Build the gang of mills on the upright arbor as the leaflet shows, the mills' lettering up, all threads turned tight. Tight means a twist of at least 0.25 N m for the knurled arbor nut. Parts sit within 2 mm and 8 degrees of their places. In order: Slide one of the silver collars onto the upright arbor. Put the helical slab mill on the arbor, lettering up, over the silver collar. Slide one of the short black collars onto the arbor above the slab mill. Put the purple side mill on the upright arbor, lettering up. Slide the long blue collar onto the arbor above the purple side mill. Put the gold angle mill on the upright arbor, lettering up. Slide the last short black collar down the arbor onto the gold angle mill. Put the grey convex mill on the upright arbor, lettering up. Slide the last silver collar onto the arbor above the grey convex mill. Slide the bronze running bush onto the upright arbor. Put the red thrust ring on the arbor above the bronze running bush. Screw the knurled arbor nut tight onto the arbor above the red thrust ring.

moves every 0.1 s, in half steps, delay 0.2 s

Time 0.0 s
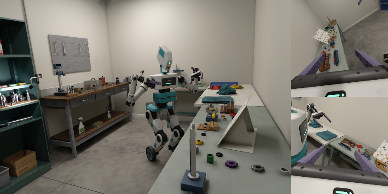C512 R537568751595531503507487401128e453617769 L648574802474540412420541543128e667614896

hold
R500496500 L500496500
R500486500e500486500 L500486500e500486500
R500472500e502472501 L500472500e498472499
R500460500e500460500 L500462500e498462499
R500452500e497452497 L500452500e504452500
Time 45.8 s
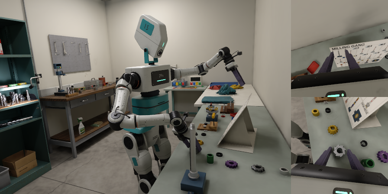C512 R561636506544582536564500423066e456579486 L668559578540588474444500417048e622533661

R500498500500500500460
R500500500500500500490
R500500500500500500490
R501486499500500500490
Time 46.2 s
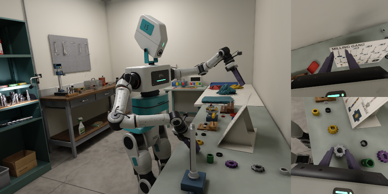C512 R561636506544582536564500423050e456579486 L668560578540588474444500417048e622533661

R501462499
R507438481500512500500
R512430453500532500500
R516432432500546500500
R517434422501552499500
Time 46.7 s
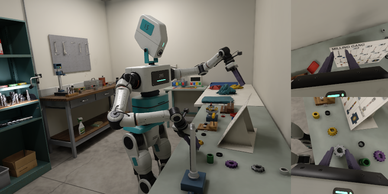C512 R562629505545582535561500421050e456576484 L668560578539588474444500417048e622533661

R516436421501554499500
R514438419499556499500
R513438423499556499500
R510438426500554500500
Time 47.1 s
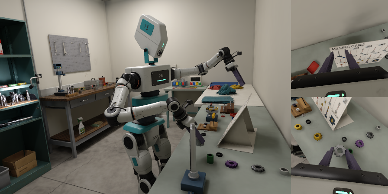C512 R565615488555582516527500404050e454571482 L668559578540588474444500417048e622533661

R506438431500554500500
R502438435500556497500
R496438441500556497500
R491438446500554500500
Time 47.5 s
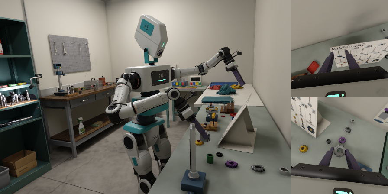C512 R567602472556583491485500401050e457567479 L668560578540588474444500417048e622533661

R485438455500554500500
R478440462499554499500
R470440471499554499500
R460438478500556500500
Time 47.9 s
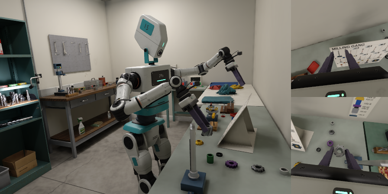C512 R565588460548582469446500416050e464563477 L668560578540588474445500417048e622533661

R452438484500554500500e525456488
R443438490500554500500e510434484
R439440494499554499500e505428486
R442442497500550500500e503426489
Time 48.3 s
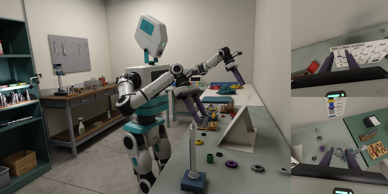C512 R557575454531582452416500445050e471557475 L668560578540588474444500417048e622533661

R450452497500544500500e494420492
R460462498500534500500e487422496 Le500500500
R473476499500520500500e484446499
R490488499500508500500e494476500
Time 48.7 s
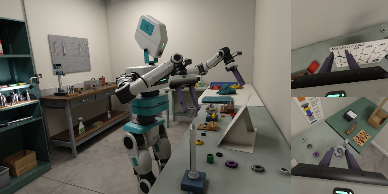C512 R545563453511582444402500480050e472540473 L668559578539588474444500417048e622533661

R500496500e500494500
hold
hold
hold
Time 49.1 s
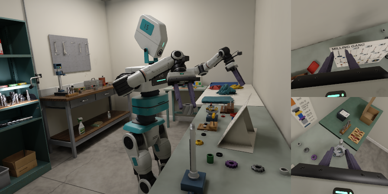C512 R541560453505582443401499490050e470533473 L668560578539588474444500417048e622534660

hold
R500500503
hold
hold
hold
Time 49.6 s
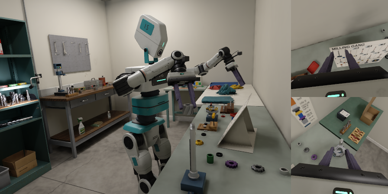C512 R541561453506582443401499490050e470533473 L668560578539588474444500417048e622534660

R500498477e489490500
R499500452499502499500e480484500
R499500438e479474502
R500500436500502500500e484478502
R499504443
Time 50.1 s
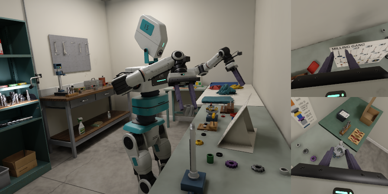C512 R541561448505582443400499490050e468531473 L668560579539588474444500417048e622534660

R499508455
R499518472499500499500
R500524489
R500528497
